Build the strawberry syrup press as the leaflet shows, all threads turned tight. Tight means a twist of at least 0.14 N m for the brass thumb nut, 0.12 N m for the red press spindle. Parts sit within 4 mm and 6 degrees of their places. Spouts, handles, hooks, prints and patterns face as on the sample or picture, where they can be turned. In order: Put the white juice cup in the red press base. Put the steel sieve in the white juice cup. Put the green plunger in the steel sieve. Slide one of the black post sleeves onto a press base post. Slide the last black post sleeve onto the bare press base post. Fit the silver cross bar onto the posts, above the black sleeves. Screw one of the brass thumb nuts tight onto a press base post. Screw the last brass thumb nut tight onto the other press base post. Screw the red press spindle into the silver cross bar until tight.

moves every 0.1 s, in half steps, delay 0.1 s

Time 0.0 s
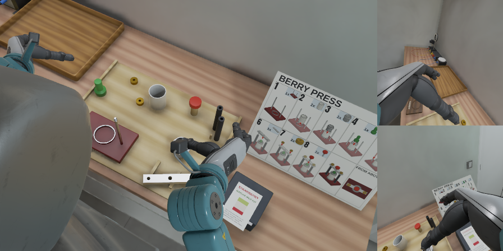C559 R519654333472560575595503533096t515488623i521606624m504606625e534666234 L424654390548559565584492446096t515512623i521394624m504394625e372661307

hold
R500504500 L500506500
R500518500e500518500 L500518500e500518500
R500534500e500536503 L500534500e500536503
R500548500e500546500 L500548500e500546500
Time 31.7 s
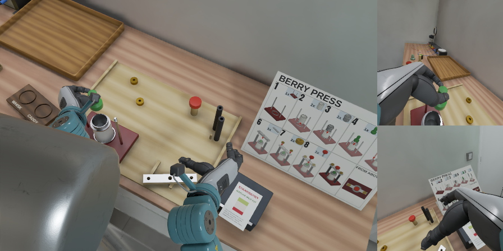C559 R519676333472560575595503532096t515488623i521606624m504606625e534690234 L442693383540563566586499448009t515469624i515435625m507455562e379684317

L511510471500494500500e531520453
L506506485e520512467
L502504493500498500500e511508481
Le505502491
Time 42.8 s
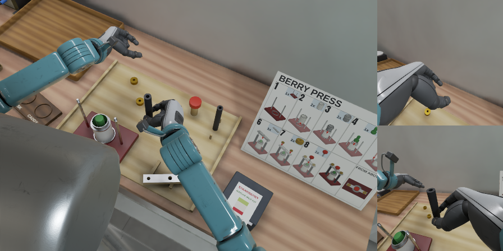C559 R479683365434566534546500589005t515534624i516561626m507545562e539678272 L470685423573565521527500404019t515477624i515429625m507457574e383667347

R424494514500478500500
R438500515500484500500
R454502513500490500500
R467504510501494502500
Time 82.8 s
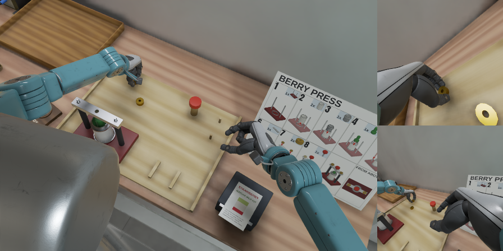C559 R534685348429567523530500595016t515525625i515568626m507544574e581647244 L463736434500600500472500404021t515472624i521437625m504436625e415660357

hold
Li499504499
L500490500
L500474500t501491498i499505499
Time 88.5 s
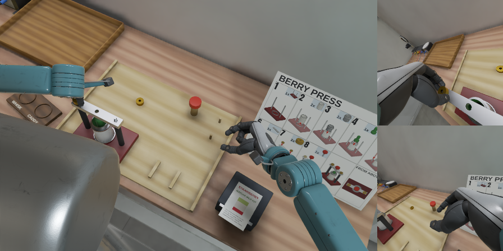C559 R534685348429567523530500595016t515525625i515568626m507544574e581647244 L432696384500600500549500413020t515472624i521437625m504437625e371646355

L502502499500580500500
L502502499500586500500
L500500497499586498500
L500500497499586498500
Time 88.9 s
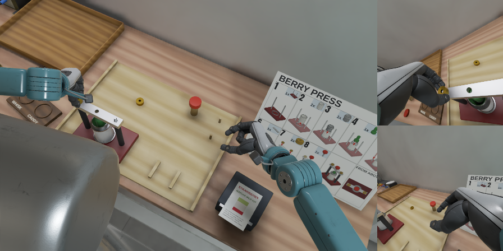C559 R534685348429566523530500595016t515525625i515568626m507544574e581647244 L432696384499600500497500400020t515472624i520437625m504437625e359638350

L500502497500586497500
L500502497499586498500
L500502497499584498500
L499502498499578498500
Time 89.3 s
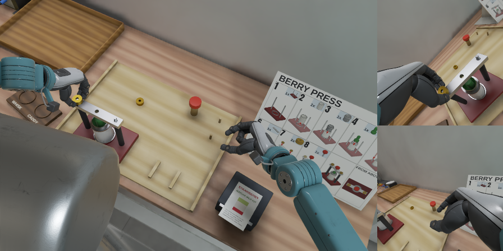C559 R534685348429566523530500595016t515525625i515568626m507544574e581647244 L432696383499600500439499421020t515472624i520437625m504436625e349628344

L499502498502574499500
L500502500500572500500
L500502500500572500500
L500502500500574500500
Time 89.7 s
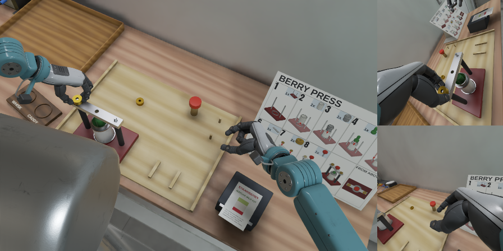C559 R534685348429567523530500595016t515525625i515568626m507544574e581647244 L431696383499600500407499464020t515472624i520437625m504436625e349626343

L500500500500580500500
L500500500500586500500e541526536
L500502500500588500500
L500500500500588500500
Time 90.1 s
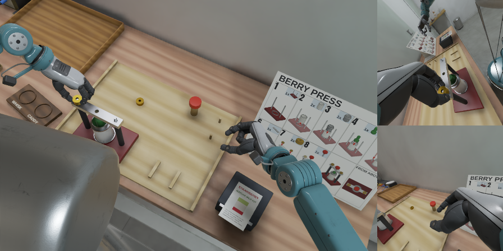C559 R534685348429567523530500595016t515525625i515568626m507544574e581648244 L431696383500600500402500519020t516472624i520437625m504437625e354631348

L500500500498590501500
L500502500498590501500e570520544
L500502500501590502500
L500500500501588502500
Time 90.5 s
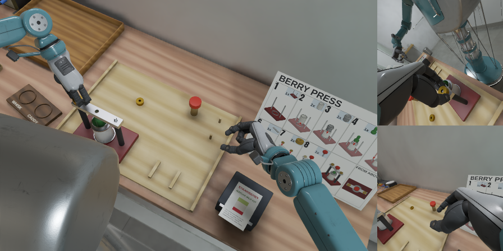C559 R534685348429567523530500595016t515525625i515568626m507544574e581647244 L431696383501600500432501573020t516472624i520437625m504437625e366636356

L500500500500588503500
L501502502500586503500
L501500502500576503500t498488497
L500500500501560502500
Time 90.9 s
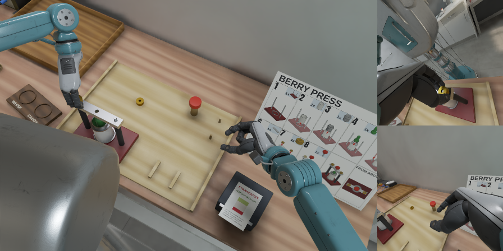C559 R534685348429567523530500595016t515525625i515568626m507544574e581647244 L430696383501600500488500599020t516472624i520437625m504437625e380638363

L500500500501534502500
hold
hold
L502500499501506502500t499491498i500505499m500503499e507490505
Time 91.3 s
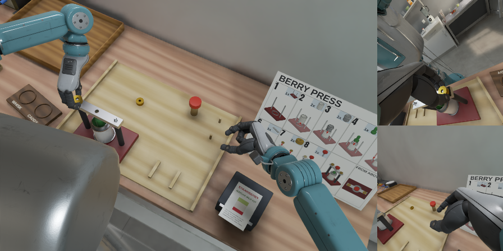C559 R534685348429567523530500595016t515525625i515568626m507544574e581647244 L430696384501600500515500599020t515472624i520437625m504437625e384638364

L502498499501504502500t500497500i500501500m500501500e506484508
L502498499500480500500t500501500i500499500m500499500e488482501
L502500499500448500500t500501500i500499500m500499500
L502500499500416500500t500501500i500498500m500498500
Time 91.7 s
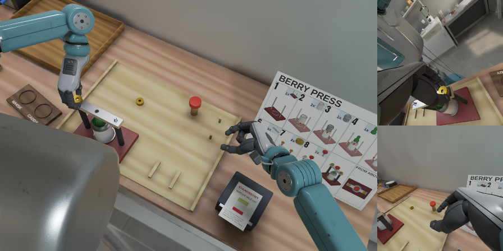C559 R534685348429566523530500595016t515525625i515568626m507544574e581647244 L430696384500600500506500600023t516473625i521436625m504436626e382635364

L500500500500396500500t500502500i500498500m500497500
L499500498500390500500t500505500i500494500m500493500
L499500498500388500500i500494500
L500498500499386498500t500502500i500496500
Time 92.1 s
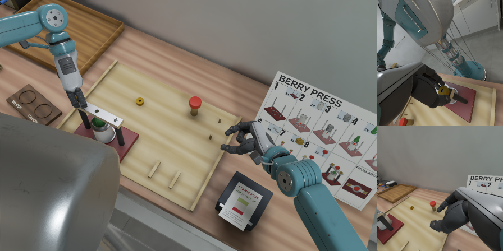C559 R534685348429567523530500595016t515525625i515568626m507544574e581647244 L431696383499600500438499578031t515477625i521432625m504431625e366634357

L500498500499388498500
L500498500500394500500
L500500500502402499500
L500500500502412499500
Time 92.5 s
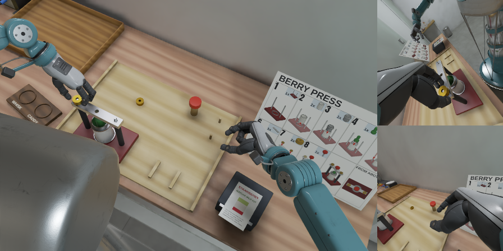C559 R534685348429566523530500595016t515525625i515568626m507544574e581647244 L431696383499600499402499520034t515478625i521429625m504429625e355630349

L502500499500422500500
L502500499500428500500
L503500500499428498500
L503500500499428498500
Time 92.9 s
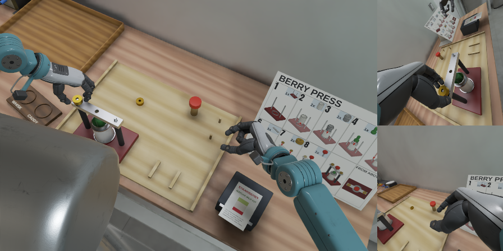C559 R534685348429567523530500595016t515525625i515568626m507544574e581647244 L431696383499600500410499456034t515478625i521429625m504429625e348625343

L501498502502426499500
L501500502503420500500e514512515
L502500503500406500500
L502496506502392499500
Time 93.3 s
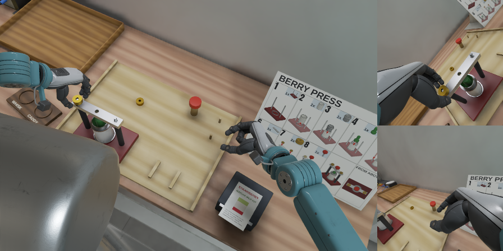C559 R534685348429567523530500595016t515525625i515568626m507544574e581647244 L431696383499600499447499415034t515478625i521429625m504429625e351628345

L501498504502386499500
L501500504501386502500
L500502503500386503500e595560550
L500502500500392503500t500493500i500504501m500505500
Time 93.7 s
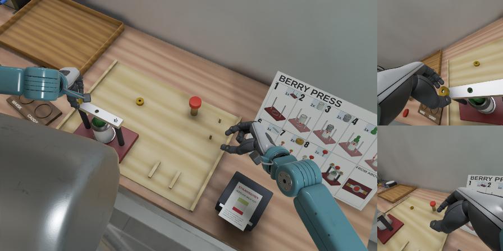C559 R534685348429567523530500595016t515525625i515568626m507544574e581647244 L432696384501600500515500401034t515478625i521429625m504429625e362638353

L500502500498410501500e577516536
L499502498498436501500t500493500i500505500m500505500e553478535
L498500501500474503500t500494500i500508500m500505500
L498500501500506503500t500499500m500505500
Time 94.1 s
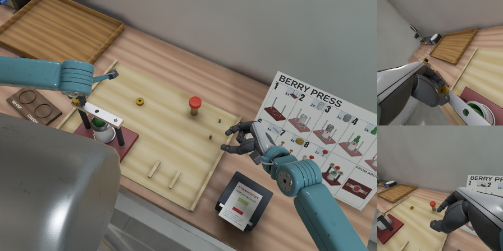C559 R534685348429567523530500595016t515525625i515568626m507544574e581647244 L432696384501600500571500430025t515472625i521433626m504433625e377642360

L499502498500532500500i500502499m500506499
L499502498499550498500t500493498i500504498m500501499
L500502497499570498500t500487497i500506498m500501499e447470481
L502500499500580500500t500486496i500507498
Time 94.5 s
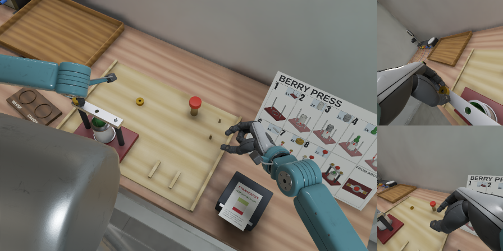C559 R534685348429567523530500595016t515525625i515568626m507544574e581647244 L431696384500600500558500418022t516473625i521436626m504437625e374639360

L500500500500584500500i500508498m500502499
L500500500500586500500t500487497i499509498m500503499
L500500500500586500500t501486496i499509497m500504498
L500500500499586498500
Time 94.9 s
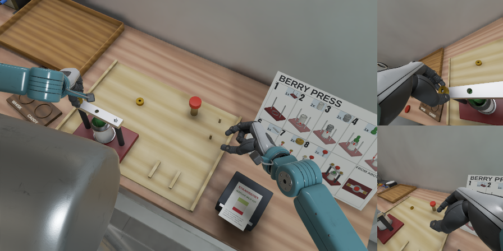C559 R534685348429566523530500595016t515525625i515568626m507544574e581648244 L432696384499600500502500400020t515471625i521436626m504436625e360632353

L499500498499586498500m501503499
L497500500499584498500
L498500501499582498500
L500500500499578498500
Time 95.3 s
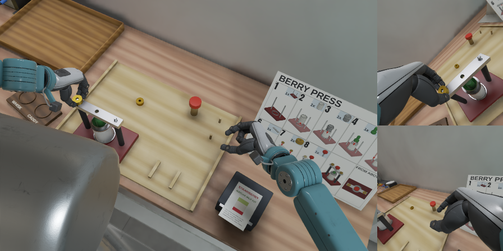C559 R534685348429567523530500595016t515525625i515568626m507544574e581648244 L431696383499600499437499422020t516471625i521436625m504436625e349625344

L500500500502574499500
L498500501502570499500
L498500501500570500500
L500500500500570500500
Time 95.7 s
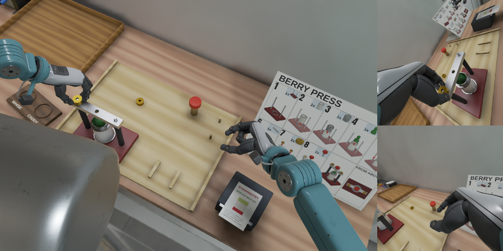C559 R534685348429567523530500595016t515525625i515568626m507544574e581648244 L431696383500600500407500464020t516471625i521436625m504436625e349624344

L500500500500574500500e528506529
L500500500500580500500
L500500500500584500500
L500500500500586500500t499486497
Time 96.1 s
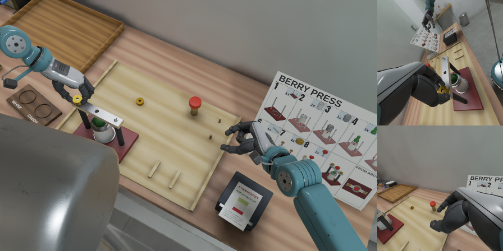C559 R534685348429567523530500595016t515525625i515568626m507544574e581647244 L431696383500600500401500510020t516471625i521436625m504436625e353625348

L500500500500588500500
L500500500498588501500
L500500500500588503500e570512544
L503500500501588502500
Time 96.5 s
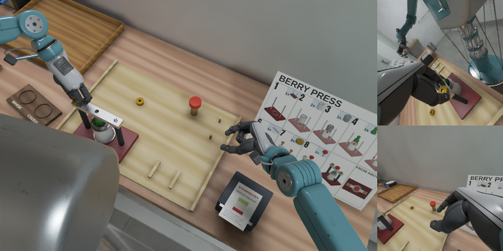C559 R534685348429567523530500595016t515525625i515568626m507544574e581647244 L431696383501600500425501566020t516471625i521436625m504436625e364629357

L502500499501588502500
L500500500500586503500
L500500500500582503500e565502528
L502500499500570503500
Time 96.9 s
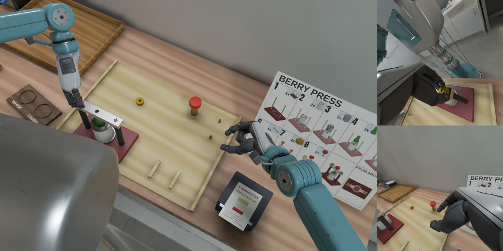C559 R533685348429567523530500595016t515525625i515568626m507544574e581647244 L431696384501600500477500597020t516471625i521436625m504436625e378631364

L502500499500554503500
L502500499500530503500
hold
hold
